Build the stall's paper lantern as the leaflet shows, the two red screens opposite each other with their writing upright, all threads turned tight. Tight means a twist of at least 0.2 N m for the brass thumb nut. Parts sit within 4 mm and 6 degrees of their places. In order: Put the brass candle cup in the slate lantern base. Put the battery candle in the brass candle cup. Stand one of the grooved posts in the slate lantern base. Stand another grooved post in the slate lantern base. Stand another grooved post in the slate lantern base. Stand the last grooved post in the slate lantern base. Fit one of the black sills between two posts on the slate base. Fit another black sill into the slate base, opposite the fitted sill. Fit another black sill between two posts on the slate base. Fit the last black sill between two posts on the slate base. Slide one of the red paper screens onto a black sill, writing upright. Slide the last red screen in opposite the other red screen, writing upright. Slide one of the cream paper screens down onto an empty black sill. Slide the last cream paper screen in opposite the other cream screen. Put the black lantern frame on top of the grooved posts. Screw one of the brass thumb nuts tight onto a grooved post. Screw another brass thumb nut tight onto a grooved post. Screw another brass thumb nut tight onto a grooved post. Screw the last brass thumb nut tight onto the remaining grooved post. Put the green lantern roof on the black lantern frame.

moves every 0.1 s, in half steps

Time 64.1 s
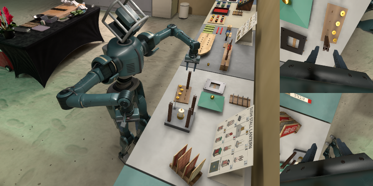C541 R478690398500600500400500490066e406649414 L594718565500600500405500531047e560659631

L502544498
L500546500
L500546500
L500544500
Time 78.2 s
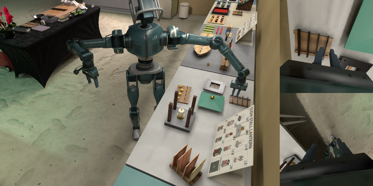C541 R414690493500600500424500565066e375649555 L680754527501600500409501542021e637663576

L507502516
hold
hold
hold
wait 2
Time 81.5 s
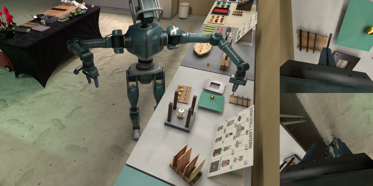C541 R414690493500600500424500565066e375649555 L672739524501600501409501542004e638660586

L407430452
L405438452
L405440452
L401442451
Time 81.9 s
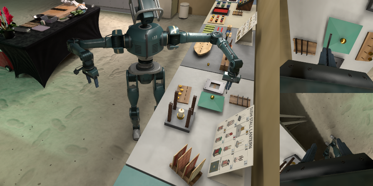C541 R414690493500600500424500565066e375649555 L651725513501600500409500542004e638658586

L401442453
L398446457
L395450460e492478458
L393454462502502500500
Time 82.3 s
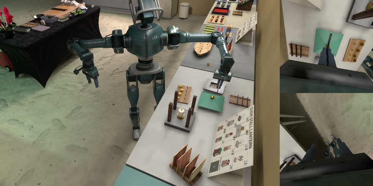C541 R414690493500600500424500565066e375649555 L630714504500600500409500542004e637655579

L393454462
L391460464500500500500
L388466465
L386474469
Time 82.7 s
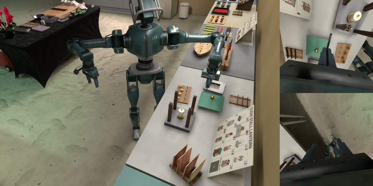C541 R414690493500600500424500565066e375649555 L606706496501600500409500542004e634651567

L382480468e468474431
L381488470e460472428
L381496472
L381504472
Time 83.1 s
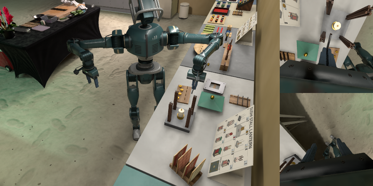C541 R414690493500600500424500565066e375649555 L580704490500600500409500542004e626646552

L381508474
L384514477e436490427
L388516477
L410514481
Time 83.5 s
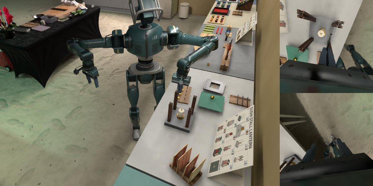C541 R414690493500600500424500565066e375649555 L556707485500600500409500542004e613644536

L437510488
L467504492
hold
hold
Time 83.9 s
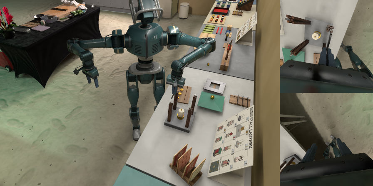C541 R414690493500600500424500565066e375649555 L550708483500600500409500542004e607645532

hold
hold
L502516500
L502530500
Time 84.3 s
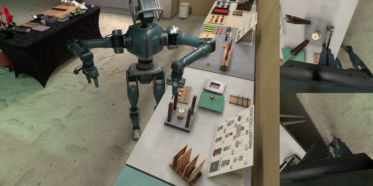C541 R414690493500600500424500565066e375649555 L550710483500600500409500542004e607645532

L500536500
L500530500
L500524500
L500520500
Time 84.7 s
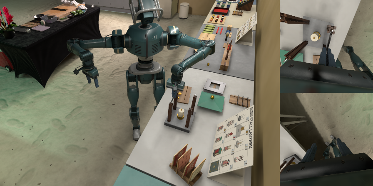C541 R414690493500600500424500565066e375649555 L550716483500600500409500542004e607648531

L500518500
L500516500e496500497
hold
hold
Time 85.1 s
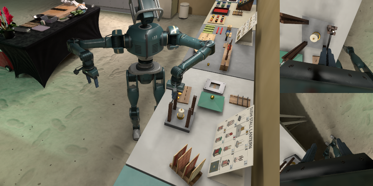C541 R414690493500600500424500565066e375649555 L550719483500600500409500542004e607649531

hold
L500528500499500496500
L500556498495500493500
L500572498494500491500
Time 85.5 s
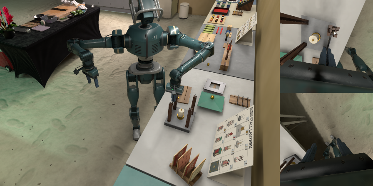C541 R414690493500600500424500565066e375649555 L550726483503600498409503542004e606651530

L500572498494500491500
L502578500495500493500
L502584500497500495500e486532489
L502590498
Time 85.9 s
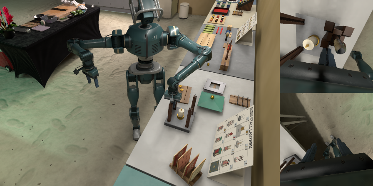C541 R414690493500600500424500565066e375649555 L550743483508600496410509542004e602658527

L500588498498500498500
L502576498
L502560498
L502542498
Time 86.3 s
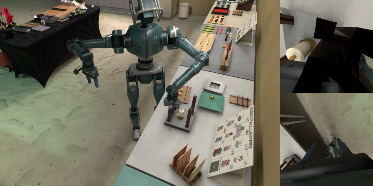C541 R414690493500600500424500565066e375649555 L550758483508600495410509542004e599667525

L502528498
L502512498
L502508498
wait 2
L502504498
L502504498500500500517
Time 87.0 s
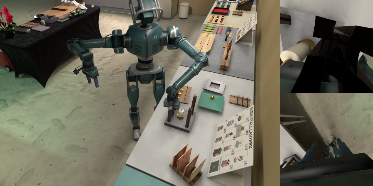C541 R414690493500600500424500565066e375649555 L550760483508600495410510542004e598669525

L502502498
hold
hold
L498496502
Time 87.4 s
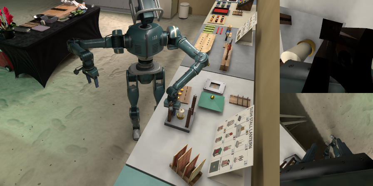C541 R414690493500600500424500565066e375649555 L550760483508600495410510542021e598669525

L500472500e506480501
L500444500e512460502
L500426500
L500420502
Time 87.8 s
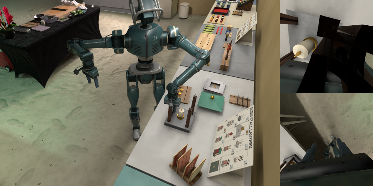C541 R414691493500600500424500565066e375649555 L550750483508600495410510542021e600663526

L500414500
L504414499500498500500
L527414487500482502500
L558422474502464502500e530462524
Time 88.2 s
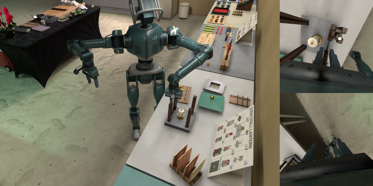C541 R414690493500600500424500565066e375649555 L552732482508600495408509537021e605654529

L585442461501448504500e532472526
L598464453501438504500e528488524
L606478455501434504500e527502521
L608480457499432504500e521498518
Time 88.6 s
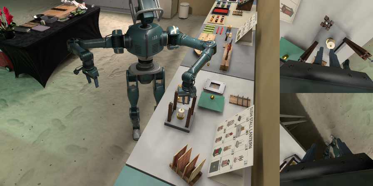C541 R414690493500600500424500565066e375649555 L572723473506600499400506496021e611651534

L612486466499432504500
L615488474497432504500
L617494485497434504500
L620500492497434504500
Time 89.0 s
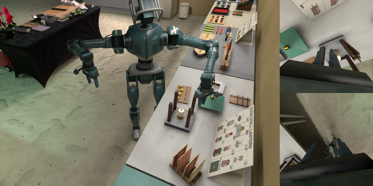C541 R414690493500600500424500565066e375649555 L594720468504600500412503453021e616652538

L620504502497434504500e526506527
L618508510497434504500e525504531
L620512520495432503500e529510532
L619520530496434501500e528510534
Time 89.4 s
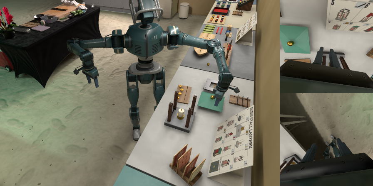C541 R414690493500600500424500565066e375649555 L623722470500600499450499414021e622654544

L615522538496434501500
L610526545496434501500
L608532555496434499500
L603536562496436499500
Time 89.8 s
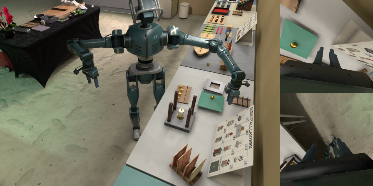C541 R414690493500600500424500565066e375649555 L646727479501600496496496400021e628657553

L597542571496436499500
L587544577496438499500
L582548582496438497500
L578552584496438497500
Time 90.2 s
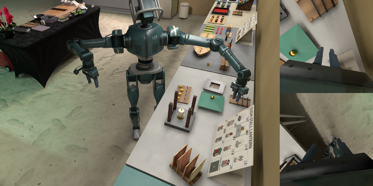C541 R414690493500600500424500565066e375649555 L666736496504600494541493409021e633661565

L573554587496438497500
L571554588496440499500
L567554590496440499500
L561552587496444497500e509506528
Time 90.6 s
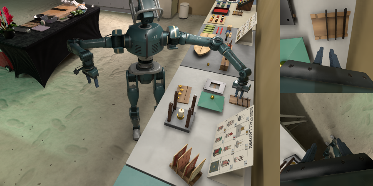C541 R414690493500600500424500565066e375649555 L681748515508599494577490437021e636664574

L548542572498454498500e504504521
L535530551498468498500
L517518528500484498500
L506506509500494500500
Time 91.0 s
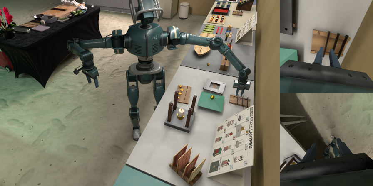C541 R414690493500600500424500565066e375649555 L689755527512599495590487458021e637665578

hold
hold
L500522498500502498500
L501546496499502496500
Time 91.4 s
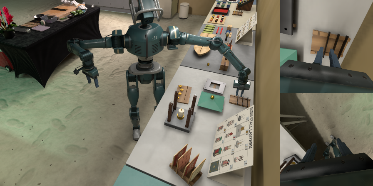C541 R414690493500600500424500565066e375649555 L689755527511599495590488458021e637666577

L503558496
L505552495
L505532497
hold
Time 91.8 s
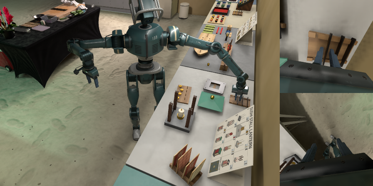C541 R414690493500600500424500565066e375649555 L690766526513599495590486458021e634673571

L500500500
L500500500500500500479
L500500500
hold
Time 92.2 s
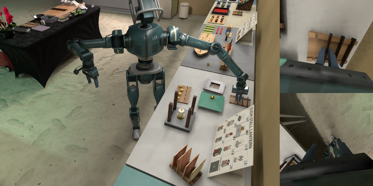C541 R414690493500600500424500565066e375649555 L690766526513599494590486458008e634673571

hold
hold
hold
hold
hold
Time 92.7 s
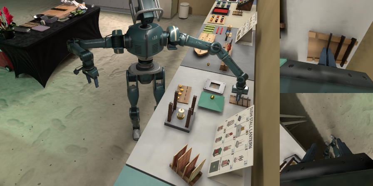C541 R414690493500600500424500565066e375649555 L690766526513599494590486458004e634673571

L498478502
L495456503
L495438503
L498430502
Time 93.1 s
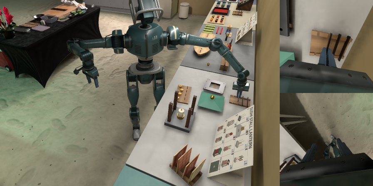C541 R414690493500600500424500565066e375649555 L689757526513599494589486458004e636667576

L500412500
L500400500
L500408502
L500428502
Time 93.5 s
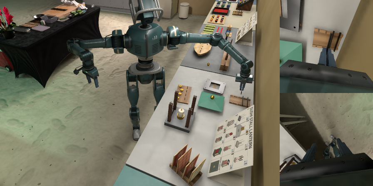C541 R414690493500600500424500565066e375649555 L689737526513599494590486458004e638661586

L500462500
L500488500
hold
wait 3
B501498501
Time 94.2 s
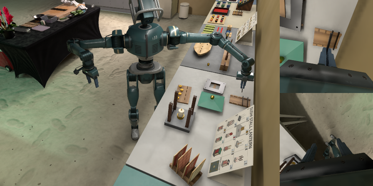C541 R414690493500600500424500565066e375649555 L689734526513599494590486458004e638660587

B503494503
B505489506
B508485509
B510481511
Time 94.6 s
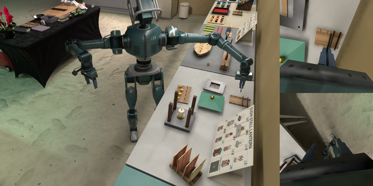C541 R412690489500600500423500563066e372649551 L686734527513599494590486460004e635660587

B512477513
B513474515
B515471516
B516469518
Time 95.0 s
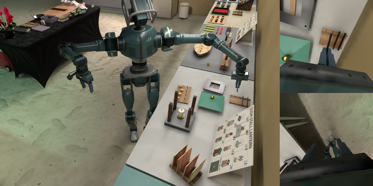C541 R406690479500600500420500560066e364649539 L679734528513599495592486463004e625660586

B518466519
B519464520
B519463521
B520462522
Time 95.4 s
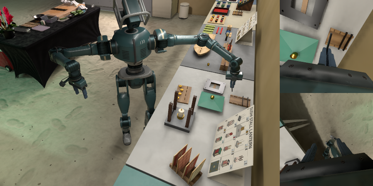C541 R400690466500600500417500556066e354649522 L670735529513599496594486468004e611660584

B520461522
B520462522
B520463522
B519463521
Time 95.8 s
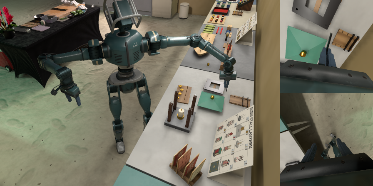C541 R393690447500600500413500549066e344649502 L657734531514599497596486475004e597660581

B518465520
B517467519
B516469517
B514472516
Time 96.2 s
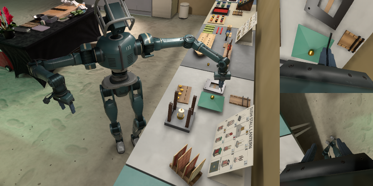C541 R388690433500600500410500545066e336649484 L648734531514599498597486481004e584660578

B513475514
B511479512
B509483510
B506487508
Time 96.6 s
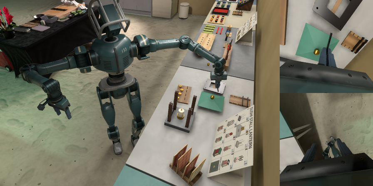C541 R386691423500600500409500541066e331649473 L641734530514599498598486484004e576660575

B504491505
B502496502
hold
hold
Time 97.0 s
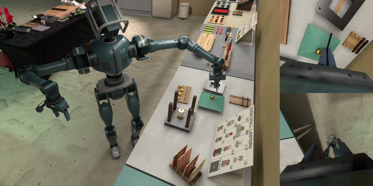C541 R385690421500600500408500540066e330649470 L640734531514599498598486485004e574660575

hold
hold
hold
hold
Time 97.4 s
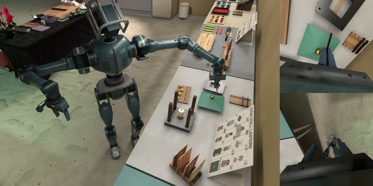C541 R385690421500600500408500540066e330649470 L640734531514599498598486485004e574660575

L498498498
L484484485500502500500
L469468470500504502500
L451452454501508504500
